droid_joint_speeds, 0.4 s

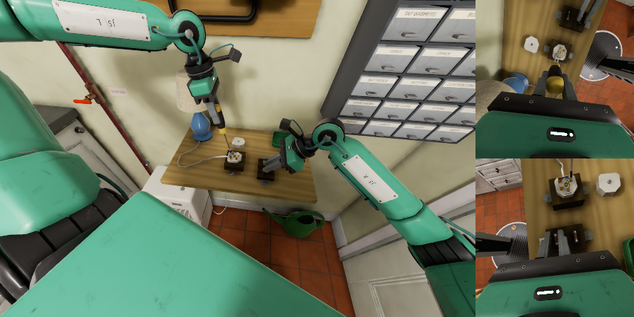R joints 61 15 -61 105 -94 81 -31, 468 117 910, -22 60 -77, 94 35 1, 14. L joints -19 123 31 122 -54 69 158, 458 299 1056, 8 -20 -98, -90 -43 1, 28. Torso joints 541. Camera 122 40 1330, 58 32 -75, 49 -87 0

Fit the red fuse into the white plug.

[-0.04, 0.00, -0.03, -0.02, -0.02, -0.03, -0.06, 0.87, 0.00, 0.00, 0.00, 0.00, 0.00, 0.00, 0.00, 1.00, 0.000]
